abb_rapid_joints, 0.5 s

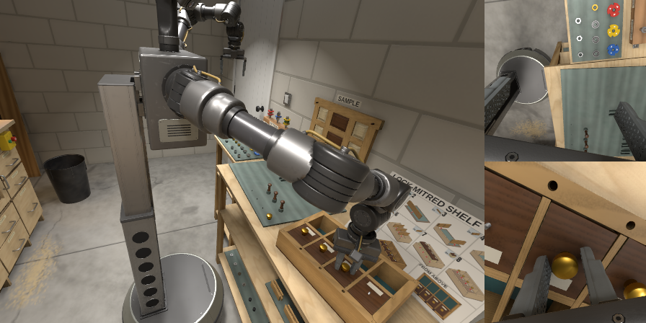R joints 70 66 -91 79 -69 -4 53, 457 -566 956, 0 0 -100, -75 66 0, 33. L joints 156 46 -137 111 -84 41 -151, 423 402 1371, 0 0 -100, 94 -33 0, 110. Torso joints 906. Base. Camera -40 -836 1519, 37 80 -47, 92 -38 8
T_ROB_R: MoveAbsJ [69.7,65.9,-91.1,78.7,-69.1,-4.1,53.4], vmax, fine, tool0;
T_ROB_R: g_MoveTo 32.7;
T_ROB_L: MoveAbsJ [156.1,45.7,-136.7,110.7,-83.9,40.8,-150.7], vmax, fine, tool0;
T_ROB_L: g_MoveTo 110.0;
Set_torso [906.0];
Set_base [0.0,0.0,0.0];

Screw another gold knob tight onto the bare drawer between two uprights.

T_ROB_R: MoveAbsJ [74.7,65.6,-99.5,79.2,-66.0,-1.8,-7.3], vmax, fine, tool0;
T_ROB_L: MoveAbsJ [156.0,45.8,-136.7,110.8,-83.9,40.7,-150.6], vmax, fine, tool0;
